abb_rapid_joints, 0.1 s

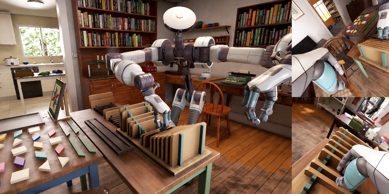R joints 112 16 -99 87 90 -46 -6, 714 199 105, -3 -4 -100, 25 97 -5, 18, tips 19 40 153, 30 79 154, 6 78 155. L joints 109 66 -71 63 108 -72 -47, 805 616 280, 0 0 -100, -76 65 0, 17, tips 19 -40 153, 30 -78 155, 6 -78 155. Torso joints 427. Base. Camera 1430 637 487, -77 -58 -26, -59 80 -1
T_ROB_R: MoveAbsJ [112.3,15.9,-98.5,86.5,89.6,-45.6,-5.8], vmax, fine, tool0;
T_ROB_R: g_MoveTo 18.1;
T_ROB_R: Set_thumb [18.7,40.3,152.9];
T_ROB_R: Set_index [30.3,79.2,154.4];
T_ROB_R: Set_middle [5.6,78.5,154.5];
T_ROB_L: MoveAbsJ [109.2,66.2,-70.8,62.8,108.1,-72.2,-47.3], vmax, fine, tool0;
T_ROB_L: g_MoveTo 17.4;
T_ROB_L: Set_thumb [19.1,-40.0,152.9];
T_ROB_L: Set_index [29.6,-77.8,155.0];
T_ROB_L: Set_middle [6.1,-77.8,154.7];
Set_torso [426.9];
Set_base [0.0,0.0,0.0];

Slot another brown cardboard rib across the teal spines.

T_ROB_R: MoveAbsJ [112.6,16.1,-98.3,86.7,89.8,-45.9,-5.7], vmax, fine, tool0;
T_ROB_R: g_MoveTo 18.5;
T_ROB_R: Set_thumb [18.4,40.0,153.5];
T_ROB_R: Set_index [30.5,79.1,154.4];
T_ROB_R: Set_middle [5.6,79.0,154.6];
T_ROB_L: g_MoveTo 17.3;
T_ROB_L: Set_thumb [18.9,-39.8,152.7];
T_ROB_L: Set_index [29.6,-77.7,155.0];
T_ROB_L: Set_middle [6.2,-77.7,154.7];
